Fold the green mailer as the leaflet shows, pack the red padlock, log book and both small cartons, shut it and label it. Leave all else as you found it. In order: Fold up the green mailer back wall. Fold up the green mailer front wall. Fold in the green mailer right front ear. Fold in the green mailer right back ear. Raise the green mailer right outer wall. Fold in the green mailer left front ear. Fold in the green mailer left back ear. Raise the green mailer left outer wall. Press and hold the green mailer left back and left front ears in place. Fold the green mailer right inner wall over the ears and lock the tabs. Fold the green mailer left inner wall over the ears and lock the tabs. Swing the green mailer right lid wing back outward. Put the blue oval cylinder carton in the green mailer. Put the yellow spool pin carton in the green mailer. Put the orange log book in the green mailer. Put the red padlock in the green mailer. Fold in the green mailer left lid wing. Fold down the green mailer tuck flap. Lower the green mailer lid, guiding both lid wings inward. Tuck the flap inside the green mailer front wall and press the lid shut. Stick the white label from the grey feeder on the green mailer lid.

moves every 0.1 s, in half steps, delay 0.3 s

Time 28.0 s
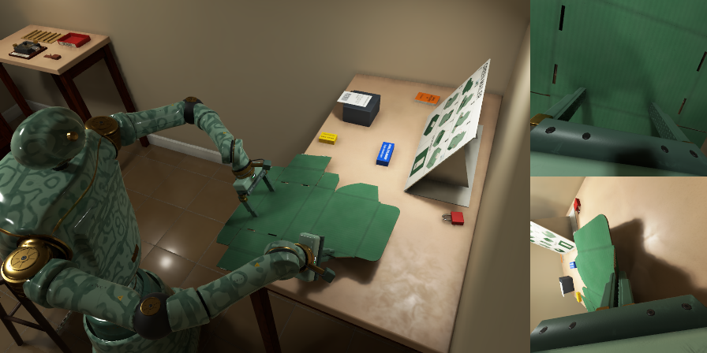C544 R513726408556566550476570433003e417685349 L466745474533593483454500411110e408693544

R497486514492490488500 L544482480486500469500
R496486511489492483500 L542486479485502471500
R493486512488494481500 L526500486490502481500
R491486512488494481500 L511514493
R493492508492496488500 L500520500
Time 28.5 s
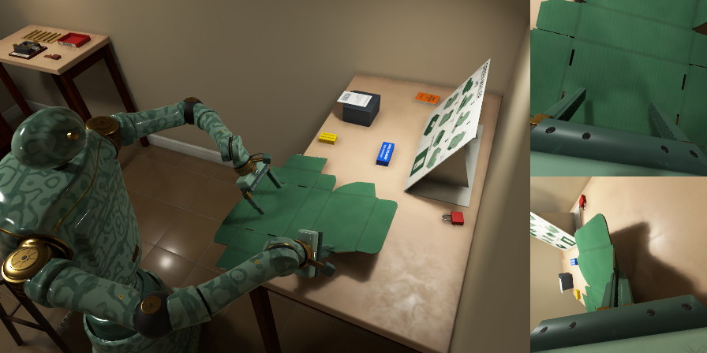C544 R513724410559564550485569429002e417684349 L474739470549583474454500411110e407695544

R497496503 L499518502
R499498502498498499500 L499516502
R495494502497498497500 L498514499
R474474512487492482500 L498518499
R453450523475486469500 L498522499503498499500
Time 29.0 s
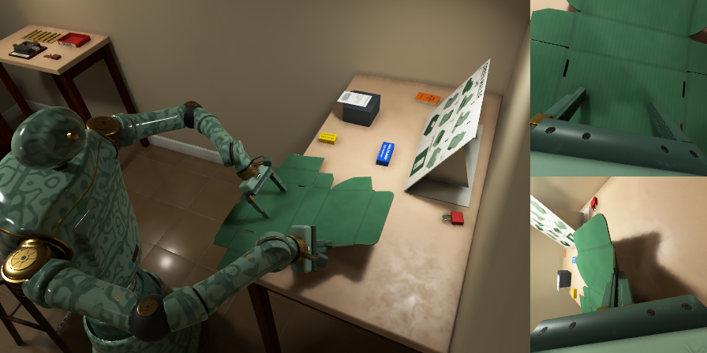C544 R512722412563561548492566425002e417682347 L476743469552581472453500412110e406698544

R434440533470480465500 L497522501501498496500
R426446538468478466504 L497520501500500496500
R421456541466474470500 L499520502498500493500
R418466542464472476500 L499518502498500493500
R415478545461472479500 L499518502498500493500
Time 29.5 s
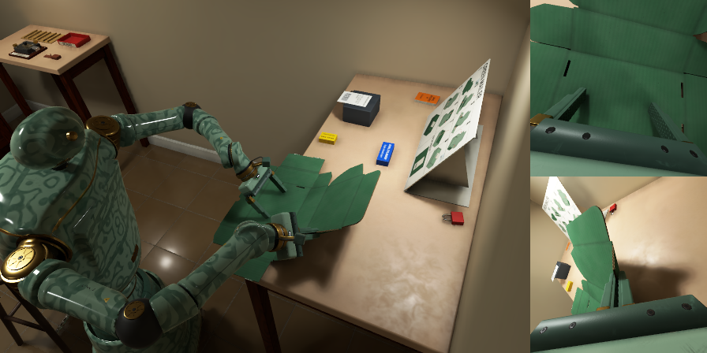C544 R501711417573553543516548414003e414674340 L476743469555578470453499411110e405700545

R415490545456476481500 L497518501498500493500e492508505
R414502547451478482500 L497516501498500493500
R417514545450480485500 L500518500500500494500
R419526544447484487500 L500518500
R422536543445490488500
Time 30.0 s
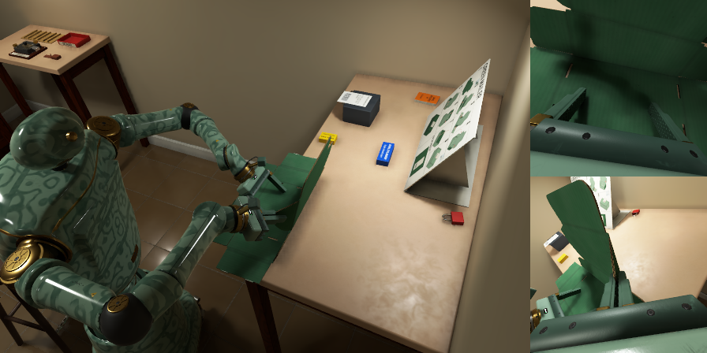C544 R482705426577551539537513408003e412665339 L476743469561572467454499411110e402701547

R429544542445496488500e508414625 L500518504504500501500
R437552536447500487500e498414653
R444556530448504485500e490442667
R451556527450506485500e487478658
R470538517466504494500e488494600
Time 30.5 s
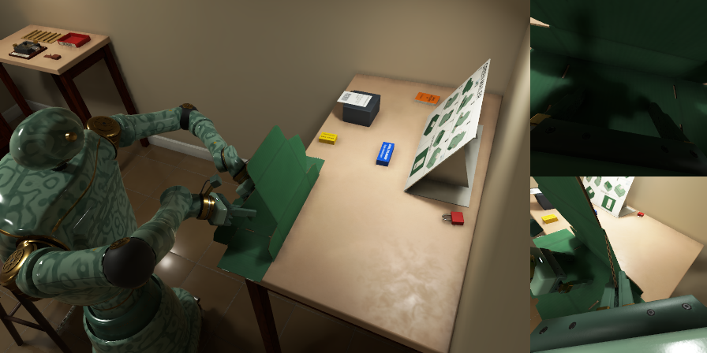C544 R462711436583553520542466416003e415649358 L475743469564569466454499411110e401702548

R495514507489500502500
R531482490518492513500
R560456478543484523500e509508341 L502518501505500504500
R576450469555478525500 L502516501508500507500
R576458462555476523500 L502514501508500512500
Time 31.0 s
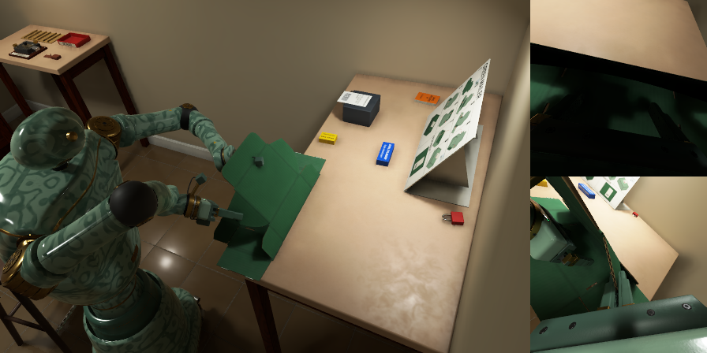C544 R453719440587549505537443427003e413641388 L475743469564569466454499411110e401703548

R575470460552476520500 L502512501510500514500
R574480457551476519500 L502512501510500514500
R571490458549478517500 L502512501510500514500
R567496459549478517500 L501514503508498514500
R564504460552478515500 L501514503508498514500
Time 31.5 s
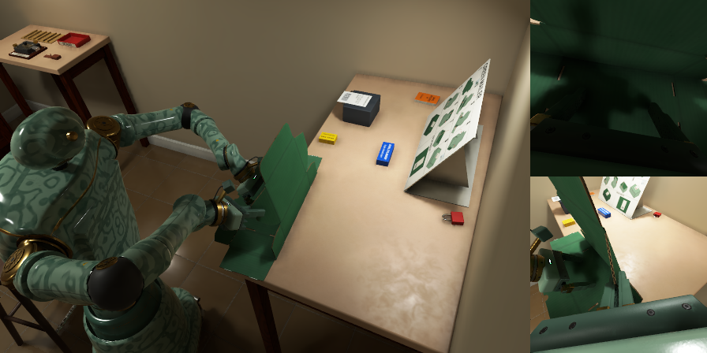C544 R473707432569554549563491423003e410652341 L475743469559575469453500412110e403700547

R564510462553478513500 L499514502508498514500
R561514463551480511500e521534519 L499516502507498515500
R561516463551480513500 L499514502507498515500
R559516462551478511500 L501512503510498514500
R553512467546482509532 L499512502508498512500
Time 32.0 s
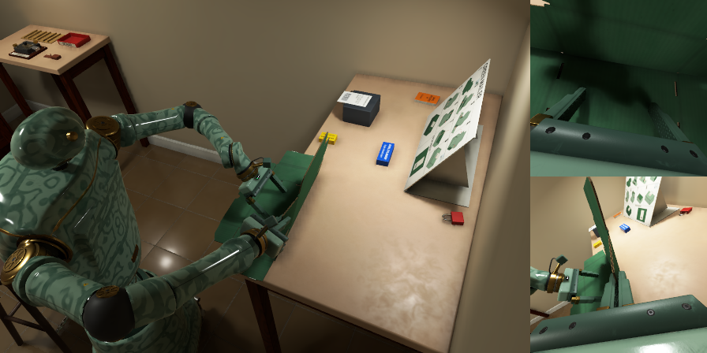C544 R489707423549531582576530443003e410658338 L476743469551581472453499412110e407698544

R529502479524506505500
R502490490499530502500 L500508504506500507500
R473474486492528499500 L509486510513500522500
R459466472494514498500 L515462512522500538500
R459462461499504497500 L513460505517500530500
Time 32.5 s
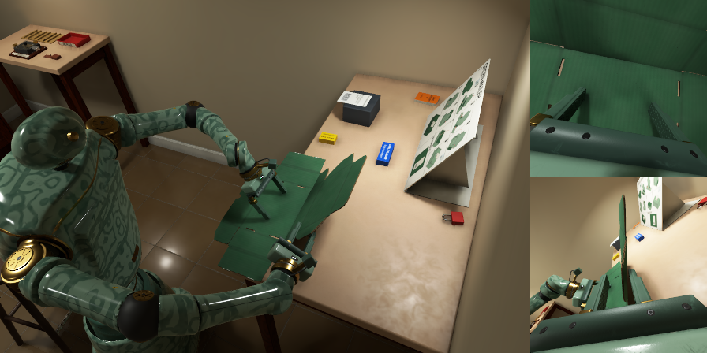C544 R498709417541510591577550459035e415673343 L476744469545586476453499412110e409696542

R458460463500502496500
R472472479
hold
hold
R500502500
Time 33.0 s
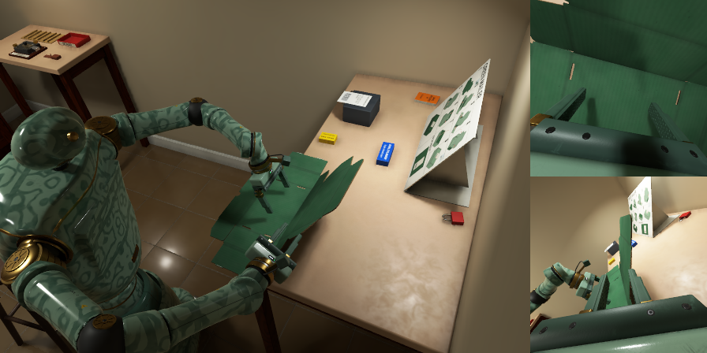C544 R488700410551513585573546449035e405664328 L478738470528595486454500411110e416688534

hold
hold
R503500499 L503500499 B498501499
R510500497 L508500497 B496503498
R513500494 L511498493500498500500 B493506497
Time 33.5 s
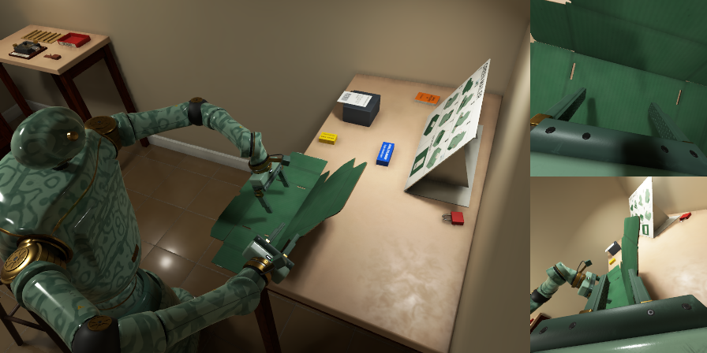C544 R488700409551513585573546450035e404664327 L478738471528595486454500411110e416688534

R517498494500498500500 L514498492 B492508497
R517498494 L514500492 B491509496
R517498494 L514500492500498500500 B491508496
R515500493 L512498492 B492507497
R511500493 L508498495 B494505498
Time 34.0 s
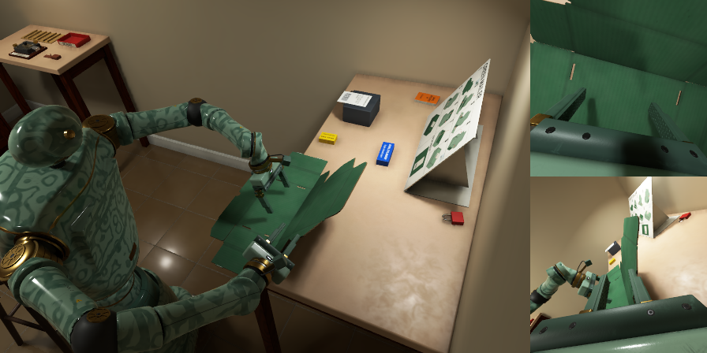C544 R488700409551513585573546450035e402663330 L479738471528595486454500411110e416688533

hold
hold
hold
hold
hold
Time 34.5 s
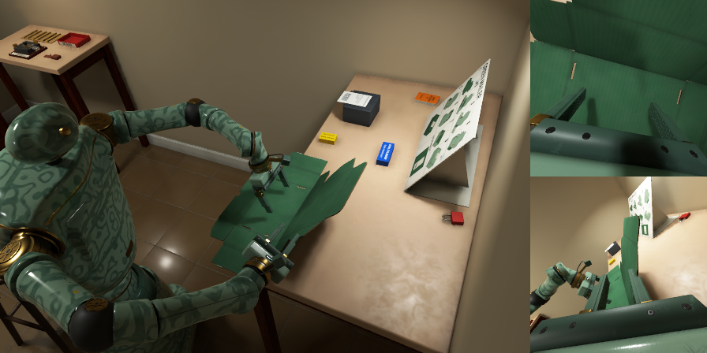C544 R488700410551513585572546449035e399664335 L478738471528595486454500411110e414688532

hold
R498496499 L498496499
Re500502496 Le505506504
Re499508491 Le508512507
Re500512489 Le510518508
R500496500e499510491 Le510514508
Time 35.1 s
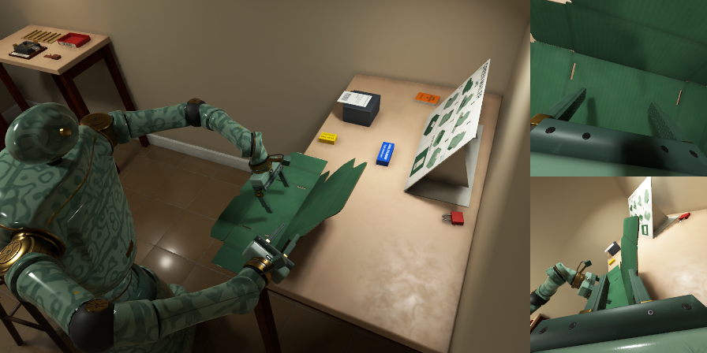C544 R488700409551513585572547449035e399663334 L478738471528595486454500411110e415688532

R498498499e500510494 L499498502e509514505
R498500499e501508496 L499500502e507510505
hold
L498500499
R497498501
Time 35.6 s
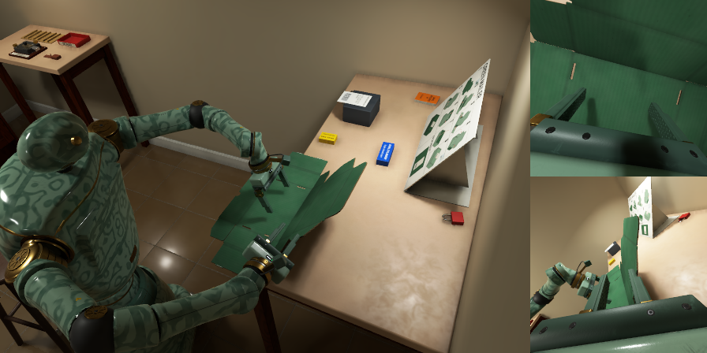C544 R488700409552513585572547449035e399666332 L479738471528595486454500411110e417692534

hold
hold
R487506506500514522525 L507498511505502510460
R472512511502530541500 L511496521511502521460
R461514513500538551500 L514494526514502526469
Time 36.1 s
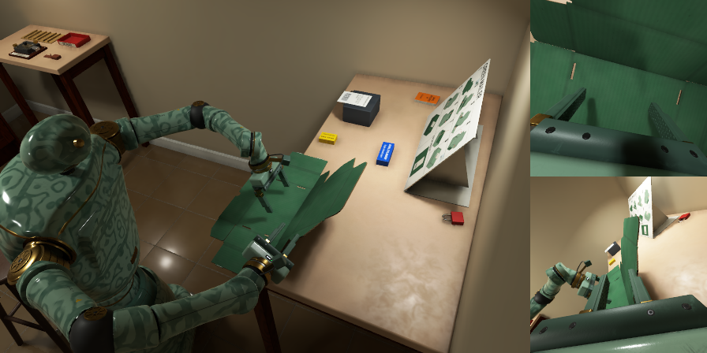C544 R488700409552513585572547449035e399666332 L479738471528595486454500411110e417692534

R460516510500538551500 L514494526514504525500
R461518513500536551500 L515494527514504525500
R459520512501536554500 L514498525512502524500
R457518512501538554500 L510518514509502516500
R457516512500538551500e507466522 L504538506
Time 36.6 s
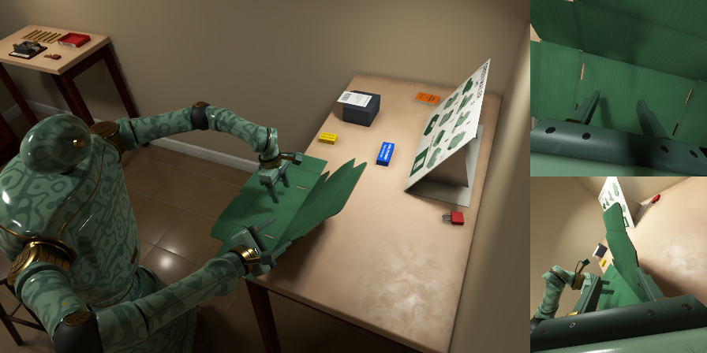C544 R481703412564533569535568435060e394664327 L482737477509599495452500412065e421687524

R457516512500538551500e510454531 L499540502
R457516512500536551500 L499526502
R453516512500536551500 L498518499
R452516514502538552500 L498514499
R451516518502540550500 L498516499
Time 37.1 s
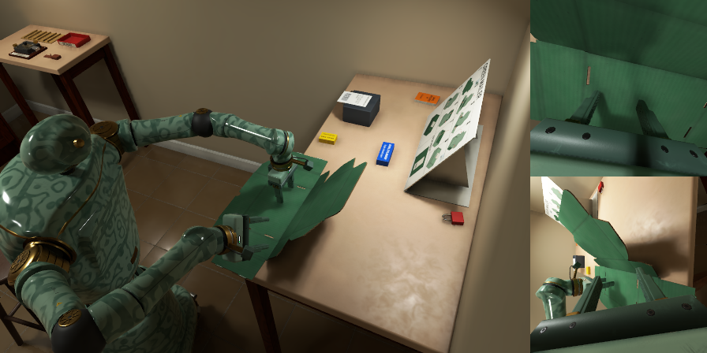C544 R471708415562560550484573433060e395659330 L484743479499600500451500413065e423689518

R448518525503542548500 L498520499
R441520542505546538500 L498522499
R435524559508552524500
R435528571510554508500
R436528579510554495500
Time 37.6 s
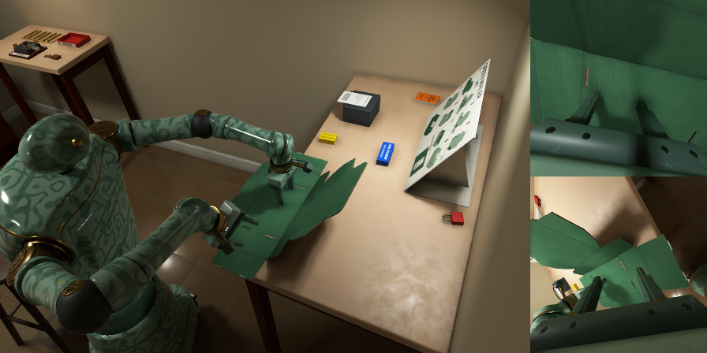C544 R457712420542585532429553453060e400650343 L484744479501600500451501413065e423690518

R437526581511554489500
R439526582511552487500
R445532584512548485500e514486644
R452542587513544482500e509502653
R471554587517532479500
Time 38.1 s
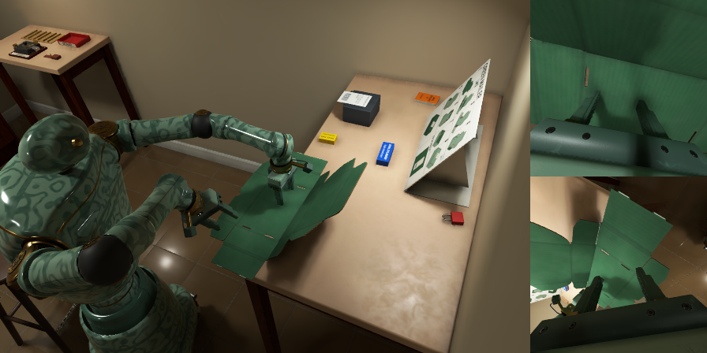C544 R439719440552584517416554496060e406644368 L484744479500600500451501413065e423690518

R489566586517520477500
R500572585519514473500
R499568581516510474500
R500542551511506483500
R502516518
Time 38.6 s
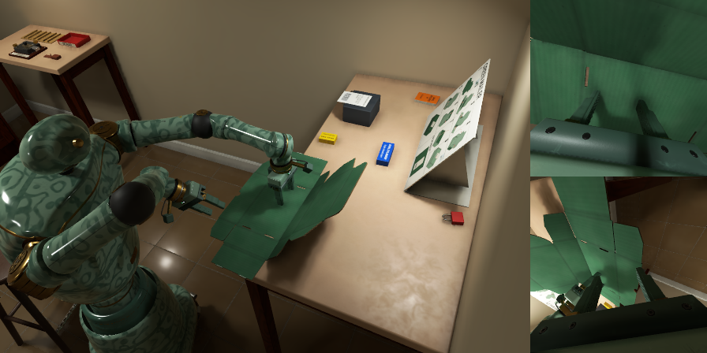C544 R431731460568572509428565526060e408649398 L484744479500600501451501413065e423691518

hold
hold
hold
hold
R504502500
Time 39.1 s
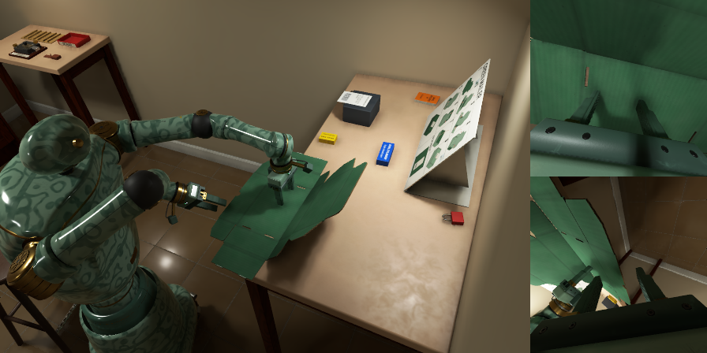C544 R431740471578562510439571535060e406658414 L484744479500600500451501413065e423691518

R506502500
hold
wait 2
R515514493
R528528487
R534534485
